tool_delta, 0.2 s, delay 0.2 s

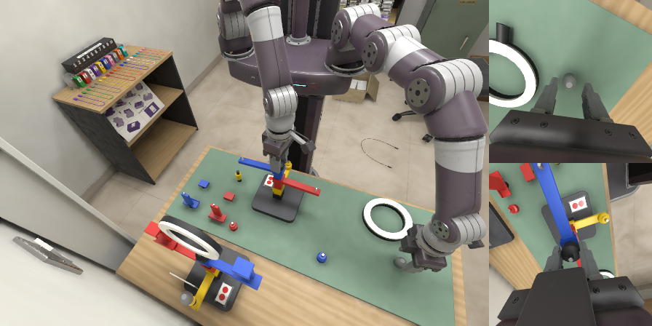R 46 551 428, 0 100 -1, 55 1 84, 32. L 376 704 187, 0 100 -1, -23 0 -97, 44. Base. Camera 765, -8 78 62, 99 11 0

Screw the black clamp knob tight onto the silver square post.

R500500501500500550468 L500500500 B500500500
